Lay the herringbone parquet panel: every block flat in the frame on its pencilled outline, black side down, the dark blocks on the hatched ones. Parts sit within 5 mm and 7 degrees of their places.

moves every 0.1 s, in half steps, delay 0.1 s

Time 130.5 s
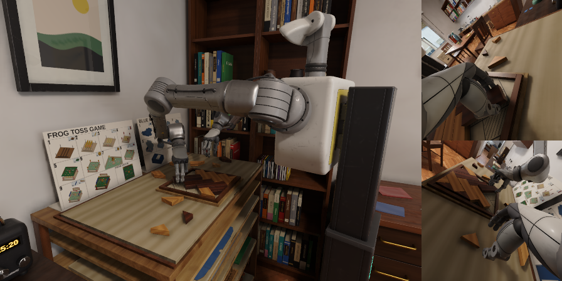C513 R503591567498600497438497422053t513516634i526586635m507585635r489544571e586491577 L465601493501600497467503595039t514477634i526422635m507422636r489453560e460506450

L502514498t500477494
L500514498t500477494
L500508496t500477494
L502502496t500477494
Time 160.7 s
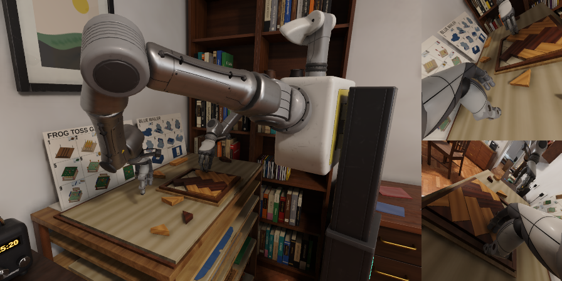C513 R498600526499600497456497410044t514521634i526581635m507581635r489545565e573499573 L443588441500600504507504400055t513484634i525414635m507414636r489456571e463488347

Rm500503500r500499505
Rr500499504
hold
R502492500
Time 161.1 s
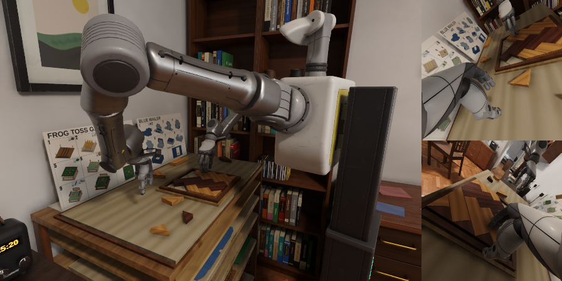C513 R498600526499600497456497410053t513516634i526586635m507586635r489544571e573499573 L443588441500600504507504400055t513484634i525414635m507414636r489456571e463488347

R502482500
R504470500
R504462500
R492466506500510500500
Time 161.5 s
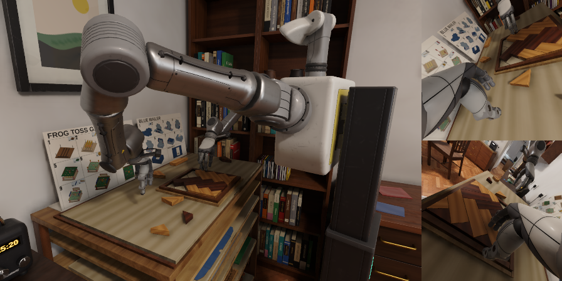C513 R498595526498600497456497410053t513516634i526586635m507586635r489544571e574494572 L443588441500600504507504400055t513484634i525414635m507414636r489456571e463488347

R474480514500526500500
R452490529500548500500
R431496541500568500500
R421498549500580502500
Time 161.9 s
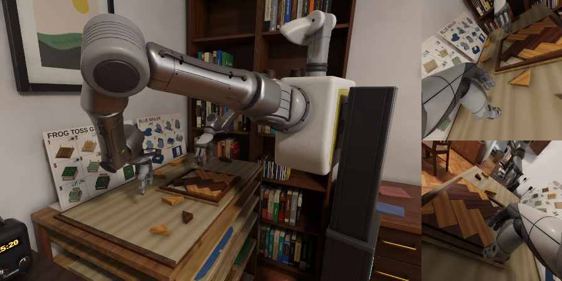C513 R492592529498600497439497420053t513516634i526586635m507586635r489544571e574492572 L443588441500600504507504400055t513484634i525414635m507414636r489456571e463488347

R421498553500586502500
R425498557502586502500
R431498557502586502500
R439496559502586502500
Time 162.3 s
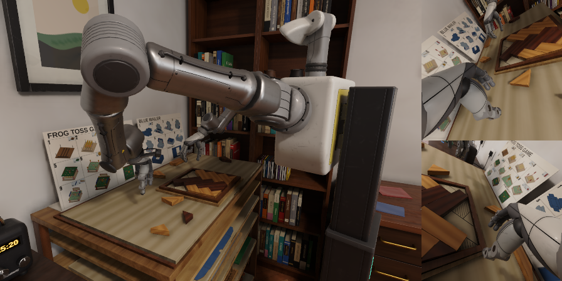C513 R473592542498600498403497478053t513516634i526586635m507586635r489544571e564487565 L443588441500600504507504400055t513484634i525414635m507414636r489456571e463488347

R447496563502586502500
R451496573504574502500e439488445
R455496585504556502500e455510463
R463498599504534502500e474532486
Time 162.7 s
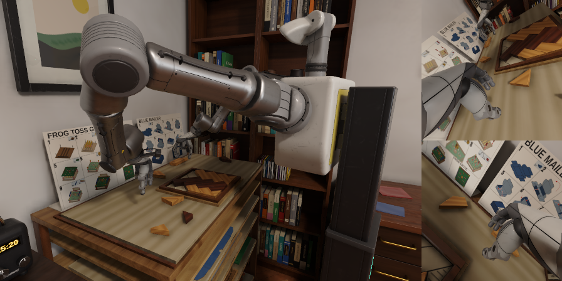C513 R461591557497600500406497534053t513516634i526586635m507586635r489544571e552484555 L443588441500600504507504400055t513484634i525414635m507414636r489456571e463488347

R472500614504514500500e490544502
R483498608e494546508
R491496586502500502500e490534500
R497496554e490524496
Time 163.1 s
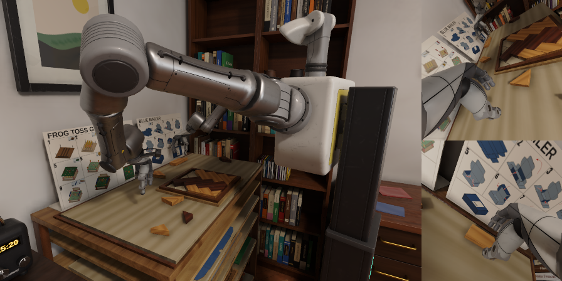C513 R455591577498600501410498544053t513516634i526586635m507586635r489544571e551489555 L443588441500600504507504400055t513484634i525414635m507414636r489456571e463488347

R500496522
R502498504
hold
hold
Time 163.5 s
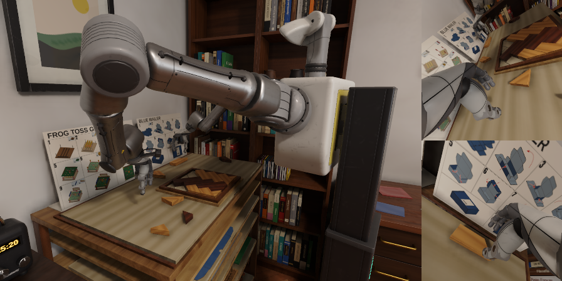C513 R454591584497600501410497544053t513516634i526586635m507586635r489544571e551491555 L443588441500600504507504400055t513484634i525414635m507414636r489456571e463488347

R500516484
R494530468e496544506
R494536468e500554510
R498534480e504554510
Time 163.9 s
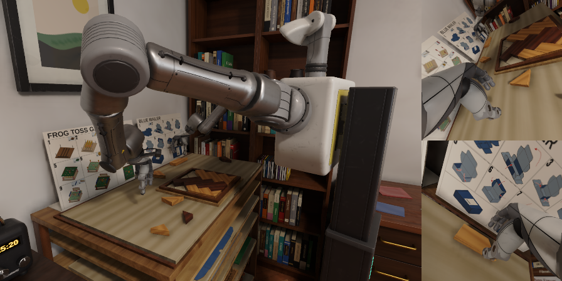C513 R453595581497600501410497544053t513516634i526586635m507586635r489544571e551496556 L443588441500600504507504400055t513484634i525414635m507414636r489456571e463488347

R500534490e500554506
R504534496e504550506
R504526498e500542500
R504520500e496526494
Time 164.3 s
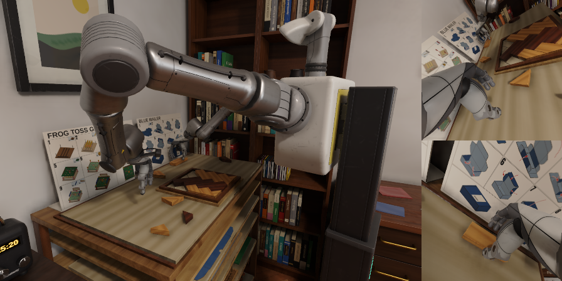C513 R452603578497600501410497544053t513516634i526586635m507586635r489544571e553508559 L443588441500600504507504400055t513484634i525414635m507414636r489456571e463488347

Re494514494
R506502498
hold
R504498500
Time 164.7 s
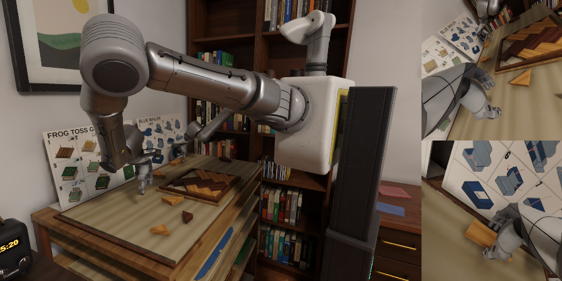C513 R452605578497600502410497544053t513516634i526586635m507586635r489544571e553509559 L443588441500600504507504400055t513484634i525414635m507414636r489456571e463488347

Rt500502500i500498500m500498500 Lt500498500i500502500m500503500
Rt501505500i500495500m500495500 Lt501495500i500505500m500506500
Rm500495500
Rt501504500i500495500m500495500 Lt501495500i500505500m500506500
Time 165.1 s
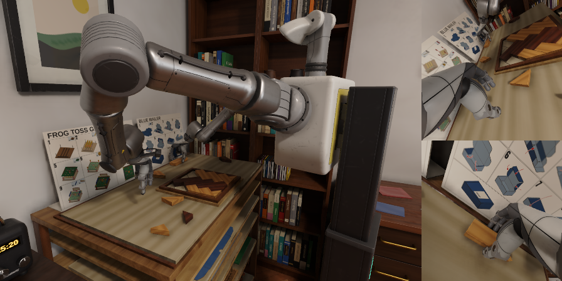C513 R452605578497600502410497544047t513519634i526583635m507583635r489544571e553509559 L443588441500600504507504400048t513482634i525417636m507418636r489456571e463488347

Rt501504500i500495500m500495500 Lt501496500i500505500m500504500
Ri500495500m500495500 Lt501496500
Rt500501500i499500500m500499500 Lt500498500i500502500m500502499
Rt501510498i499497499m500497498r500500499 Lt501491498i500505499m500505498r500500498
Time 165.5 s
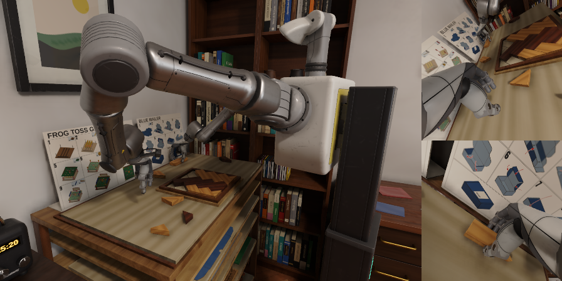C513 R452605578497600502410497544042t514520634i526578635m507578636r489544571e553509559 L443588441500600504507504400038t514476634i525423636m507423636r489456571e463488347

Rt501519496i499493498m500493497r500500497 Lt500501500i500501500m500501500r500500501
Rt502523495i499489498m500489497 Lt500501500r500500501
R504496500t501522495r500500497 L506498500498502500500m500498501
R504484500t502522495i499488498m499488497r500500497 L522498496498518500500
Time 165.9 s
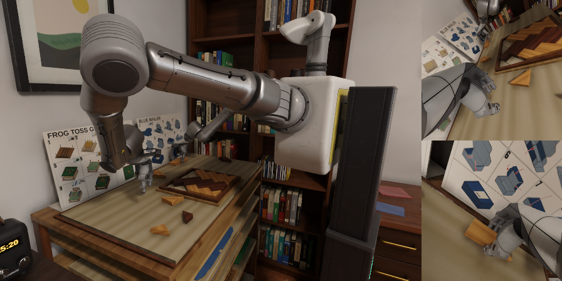C513 R452605578497600502410497544039t514523634i525578635m507578635r489544568e553509559 L443588441500600503506503400035t514475634i525424635m507424635r489456571e463487347

R504472500t501522495r500500497 L540500489500538502500m500499500
R506462498t501523495r500500497 L564504479500560502500
R508456492500498500500t501523495r500501497 L582506475500576500500
R514454476500490500500t501523495i499489498r500501497e516472512 L588506475500584498500
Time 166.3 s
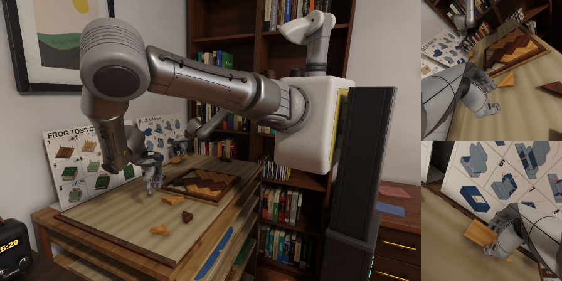C513 R452598578497600502410496543039t514523634i526578635m506578635r489544564e554503560 L455589437500600503465503406036t514476634i525424635m507423635r489456571e464490345

R523460454500482500500t501523495r500501497 L588506475500586498500e480508528
R537474427500472500500t501523494 L590506475498586498500e475506538
R547490403500462500500t501523494r500501498 L588506475498584500500e473506542
R553500393498458500500t501523494 L572506479498568500500
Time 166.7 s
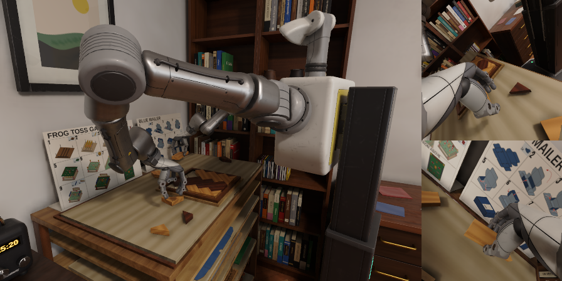C513 R457592566496600502404496528039t514523634i526578635m506578635r489545561e560498564 L471590432502600503421503439036t514476634i525424635m507423635r489456571e461491349

R555502389498458498500t501523494r500501499 L552504485498550498500
R553500389498458498500t501523494 L528500492498526498500
R551500389498458498500t501523494
R551500389498456498500t501523494
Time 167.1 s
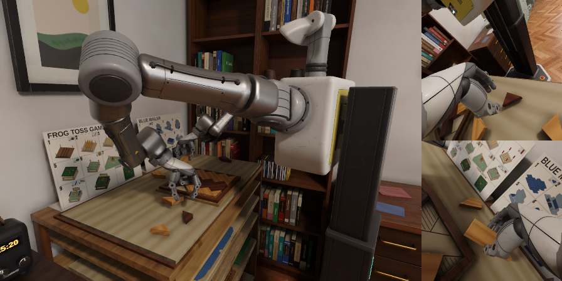C513 R469592540496600501400496494039t514523634i526578635m506578635r489546560e567497569 L480591429503600502406503466036t514476634i525424635m507423635r489456571e458492354

R549500395498458500500t501523494e496490496 L504498500
R543500413498466500500t501523494
R533500438498476498500t501523494
R518500468498486498500t501523494 L502500500500502500500
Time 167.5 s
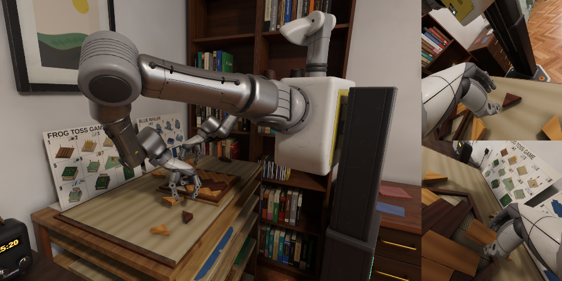C513 R476592522496600500404496471039t514523634i526578635m506578635r489546560e567496569 L480591429503600501406503465036t514476634i525424635m507423635r489456571e458492354

R508500490t501523494 L502500500
R504500498t501523494 L502498500500500500500
Rt500523494
Rt500523494
Rt500523494 L504498500
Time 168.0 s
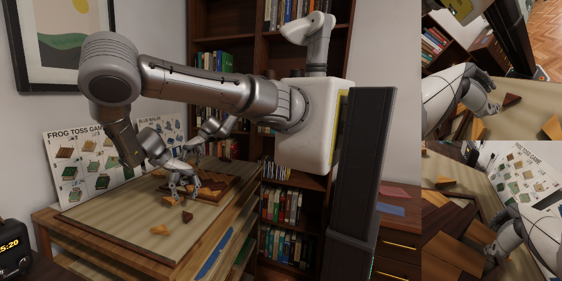C513 R477592520497600499406496467039t514523634i526578635m506578635r489546560e566495568 L480591429504600501406504466036t514476634i525424635m507423635r489456571e457492354

R502506500t500523494 L508506494500502500500
R502518502t500523494 L512522480500508500500
R502526502t500523494 L514532474500510500500
R502526500t500523494 L512534476500508502500
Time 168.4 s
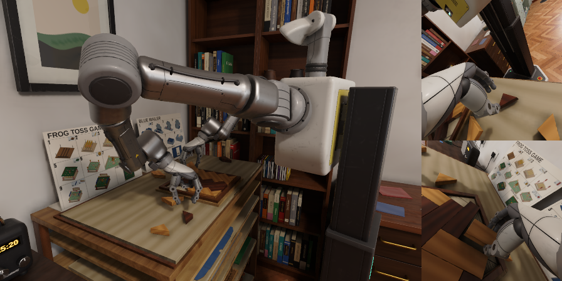C513 R477596520497600499406497467039t514523634i526578635m506578635r489546560e566499569 L482595425504600501405504470036t514476634i525424635m507423635r489456571e457494354

R504520498t500523494 L508534486
R508510498t500523494 L506534494500502500500
R510502498t500523494 L504528498
R512500496t500523494 L502522500
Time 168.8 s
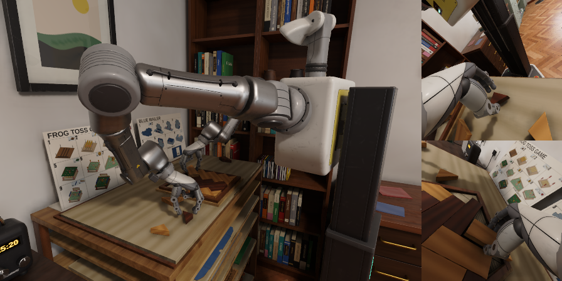C513 R478599520497600499406497467039t514523634i526578635m506578635r489546560e566502569 L483602424504600501404504472036t514476634i525424635m507423635r489456571e456497355

R510500496t500523494 L502512500
R508500498t500523494 L504504500
R506500500t500523494
Rt500523494
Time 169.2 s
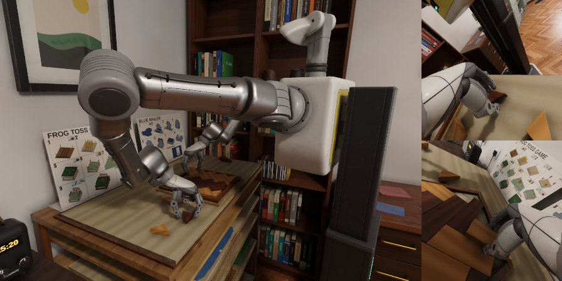C513 R479600519497600499406496467039t514523634i526578635m506578635r489546560e567503570 L483605423504600501404504472036t514476634i525424635m507423635r489456571e455499356

Rt500523494
Rt499522494
Rt499522494
Rt499523494
Rt499523495m500489497
Rt499512498i499494499m500494499 Lt500497500i500504500m500504500
Rt500499500i500499500m500499500 Lt501496500i500505500m500505500
Ri500501500m500501500 Li500505500m500505500
Lt500497501i500505500m500505500
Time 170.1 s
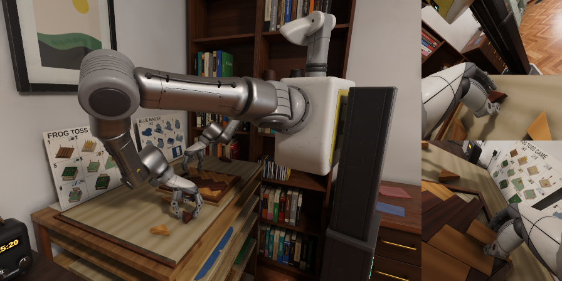C513 R479600519497600499406497467041t514521634i526578636m507578636r489546560e567503570 L483605423504600501404504472029t515473634i525428636m507427635r489456571e455499356

Rt500500499i500501500m500501500 Lt500497501i500505500m500505500
Ri500501500m500501500 Lt501496500i500505500m500505500
Rt499496500i500505500m500505500r500500501 Li500506500m500506500
Rt499495501i500506500m500506500r500498505 Lt501495499i500502499m500502499
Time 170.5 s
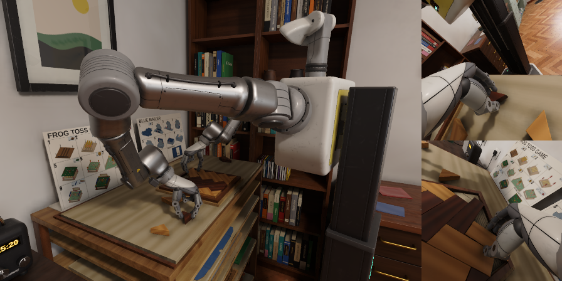C513 R479600519497600499406497467043t514521633i526580636m507580636r489546560e567503570 L483605423504600501404504472023t515471635i525432636m507432636r489456571e455499356

R502500500r500499506 Lt501490498i500503499m500503498r500500498
Rr500499506 Lt502484496i499505498m500505497r500500497
Rr500499506 Lt501486496i499506498r500500497
Lt501486496i499508497m499507497r500500497
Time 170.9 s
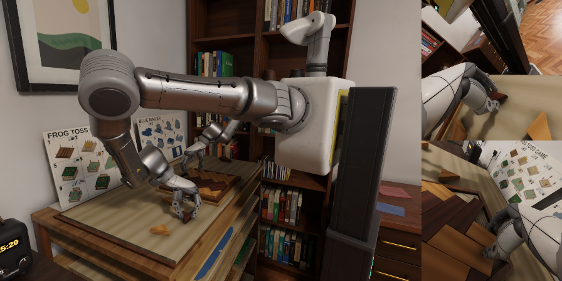C513 R479600519497600499406497467053t513516634i526585636m507586636r489545567e567503570 L483605423504600501404504472020t515468634i526433636m507432635r489456569e455499356

R504492500r500499503 L502492502t501487496r500500497
R504482500 L502480502t501487497r500500497
R502470500 L502466500t501487497i498507498r500500497
R504462500 L504458498t501487497r500499497
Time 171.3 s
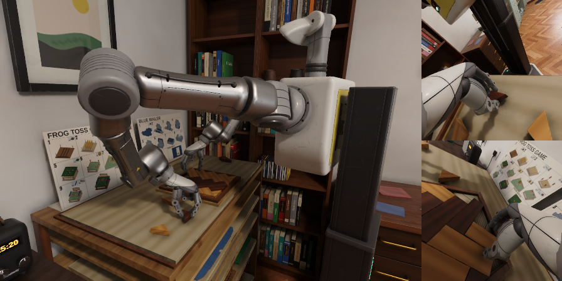C513 R479598519497600499406497467053t513516634i526585636m507586636r489543571e567502570 L482603424504600501404504472019t516468634i526434635m506433635r489456566e456498356

R506464514 L504454514500510500500t501487496r500499497
R509478538500496500500 L505456542500524500500t501487496r500499497e477484554
R513490570500492500500 L503466576498542500500t501487496r500499498e455496605
R517496604500490500500 L501484608498562500500t501487497i498508498r500499498
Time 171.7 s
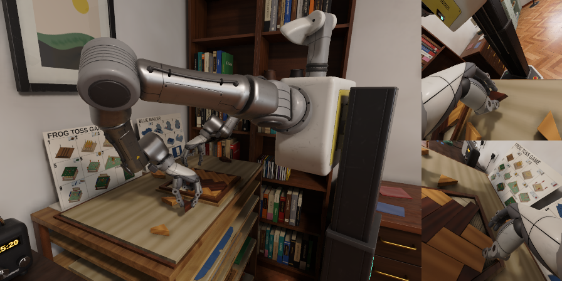C513 R480592522497600499406496466053t513516634i526585636m507586636r489543571e569495570 L483594427503600502402504480019t516468634i526433635m506433635r489455562e455494358

R520496618498490500500 L504496628498574500500t501487497r500498499
R522492622500490500500 L506498632500576502500t501487497
R524490620500488500500 L508496628502576502500t501487496m501506498
R522488618500488500500e492478490 L510496624500576500500t500487496
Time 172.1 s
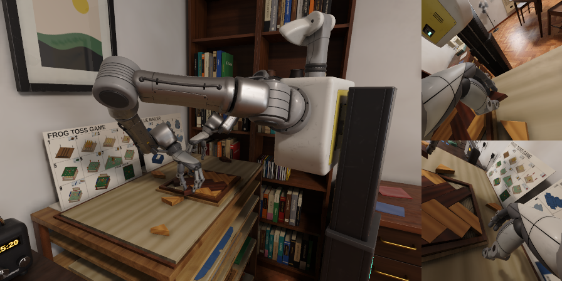C513 R484591550496600498409496458053t513516634i526585636m507586636r489543571e575484571 L483592456503600498408504538019t515468634i526433636m506433635r489453560e446499405

R522488618502490500500e494500498 L508498626500576502500t500487496
R522490618502490500500e504526510 L506500628502576502500t500487497
R522492618500488500500e512550518 L506498630502576502500t500487497
R522492618500488498500e510570520 L506498628502576502500t500487497
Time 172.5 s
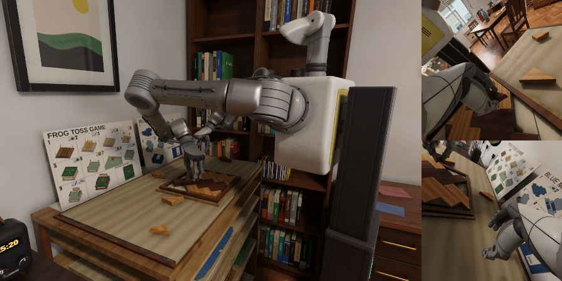C513 R488589576496600498413496450053t513516634i526585636m507586636r489543571e577487573 L484592484503600497443504582019t515468634i526433636m507433635r489453560e456502442

R519492604500490498500e506576516 L504498626502576502500t500486496
R517494578500494500500e502572512 L502498624502576504500t500486496
R511494546502496500500e498554506 L502500622502576504500t500486496
R504496518 L502500622502576502500t500486496
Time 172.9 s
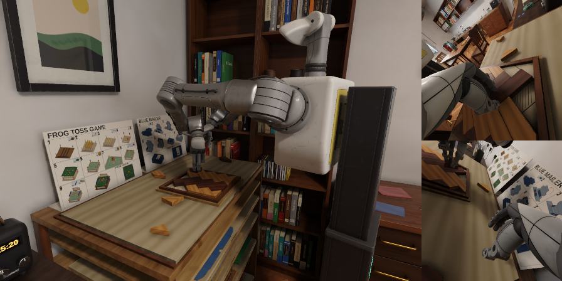C513 R491588595497600497417496445053t513516634i526585636m507586636r489543571e580498576 L485592509502600496490504599019t515468634i526433636m507433635r489453560e470504464

L501498608504568502500t500487496
R500498494 L501498582504554502500t500487496
R500496494500500500500 L497498550504534504500t500487496
L494498520504514504500t500487497
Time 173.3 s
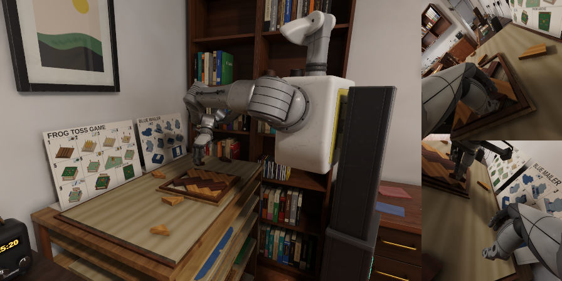C513 R492588598497600498417496444053t513516634i526585636m507586636r489543571e580500576 L486592534500600495541504591019t515468634i526433636m507433635r489453560e494508483

Lt500487497
Lt500487497
Lt500486496
L500498496500500500500t500486496m500505498
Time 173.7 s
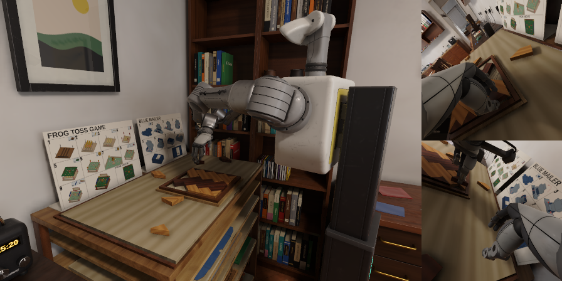C513 R492588598497600498417496444053t513516634i526585636m507586636r489543571e580500576 L485592536498600497544504590019t515469634i526433636m507433635r489453560e494508483

Lt500486496
R500496494 Lt500487496
Lt500487496m500506498
Lt500487497
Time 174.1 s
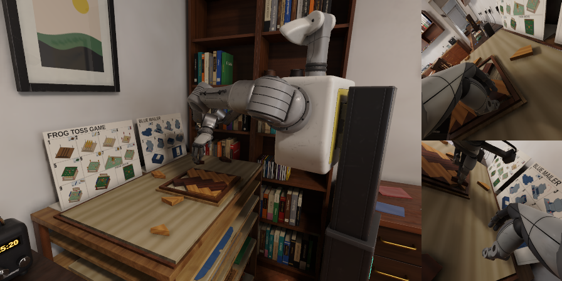C513 R492588598497600498417496444053t513516634i526585636m507586636r489543571e580500576 L485592536498600497544504590019t515468634i526433636m507433635r489453560e494508483

Lt500487497
Lt500487497
L500500496t500487496
L500512494t500487496
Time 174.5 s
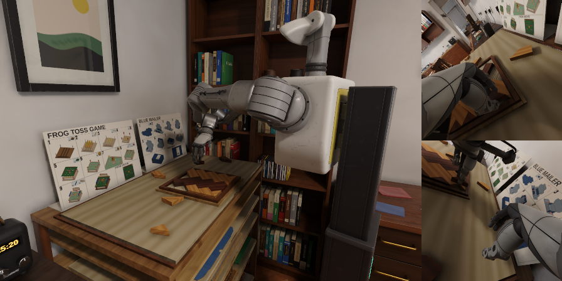C513 R492588598497600498417496444053t513516634i526585636m507586636r489543571e580500576 L485592536499600497544504590019t515468634i526433636m507433635r489453560e494508483

L498524492t500487496
L500528492t500487497
L500524494t500487497
L500516492t500487497
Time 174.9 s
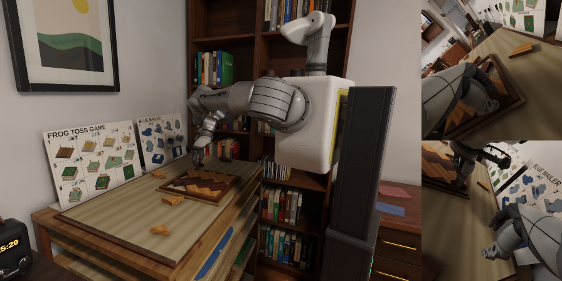C513 R492588598497600498417496444053t513516634i526585636m507586636r489543571e580500576 L485597535499600497544504590019t515468634i526433636m507433635r489453560e494511483

L498506490t500487497
L496500488t500487497
L496498488t500487496
L498498490t500487496
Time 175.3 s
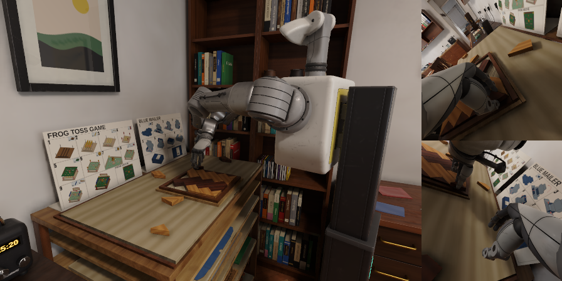C513 R492588598497600498417496444053t513516634i526585636m507586636r489543571e580500576 L484599534498600497544504590019t515469634i526433636m507433635r489453560e494512482

L498500494t500487496i498509497
Lt500487497
Lt500487497
Lt500487497
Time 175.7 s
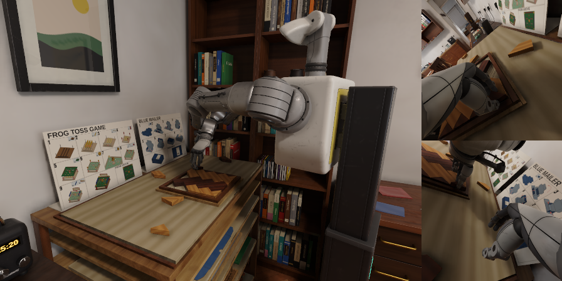C513 R492588598497600498417496444053t513516634i526585636m507586636r489543571e580500576 L484600533499600497544504590019t515469634i525434635m507433635r489453560e493512482

L502498494t500486497i499508498
Lt500486497
Lt500486496
Lt500486496i498508497
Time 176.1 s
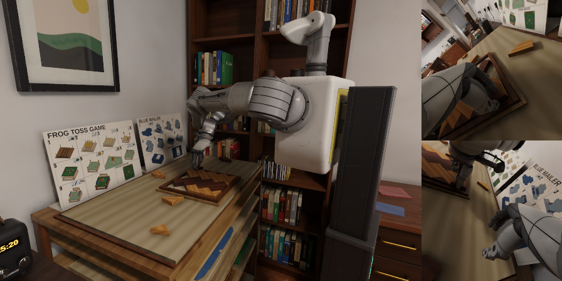C513 R492588598497600498417496444053t513516634i526585636m507586636r489543571e580500576 L484600533499600497544504590019t515469635i526434636m507433635r489453560e493512482

Lt500486496
L500498494t500487496
L498498492t500486496
Lt500486496
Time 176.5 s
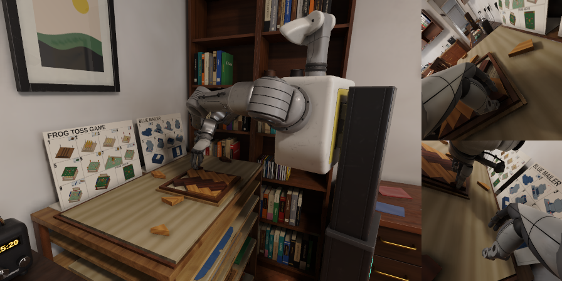C513 R492588598497600498417496444053t513516634i526585636m507586636r489543571e580500576 L484600533499600497544504590019t515469634i526434635m507433635r489453560e492512482

Lt500486497
Lt500486496
Lt500486496
Lt500490497i499506498m500504498
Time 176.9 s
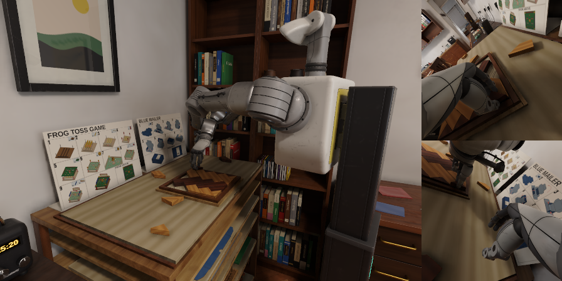C513 R492588598497600498417496444053t513516634i526585636m507586636r489543571e580500576 L484600533499600497544504590019t515469635i526434635m507433635r489453560e492512482

Lt500497499i500502499m500501499
Lt500501500i500499500m500499500
hold
Li499499500m500499500
Lt500501500i500499500m500499500
Lt500503500i500497500m500497500
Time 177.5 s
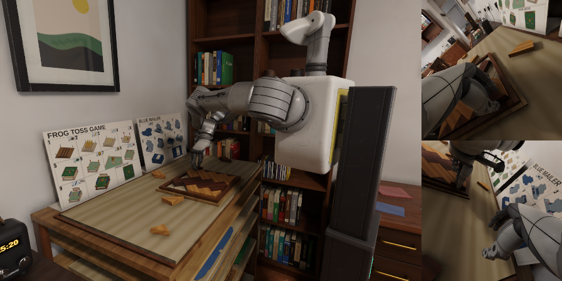C513 R492588598497600498417496444053t513516634i526585636m507586636r489543571e580500576 L484600533499600497544504590023t515471634i526432635m507432635r489453560e492512482

Lt499506500i500492500m500492500r500501503
Li500492500m500492500r500503507
Lt500502500r500503507
Lr500502507
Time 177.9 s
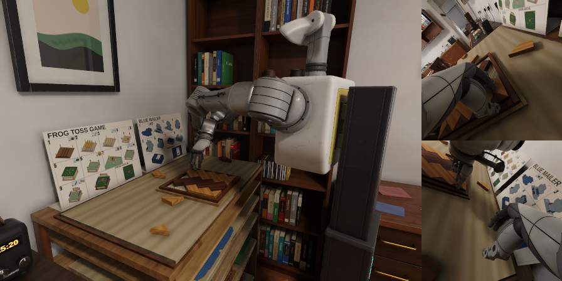C513 R492588598497600498417496444053t513516634i526585636m507586636r489543571e580500576 L484600533499600497544504590037t514476634i526424635m507423635r489456566e492512482

hold
R506498496 Lr500500503
R528500490e522506510 L500488496m500501500
R552502483500498500500e550504519 L500474496
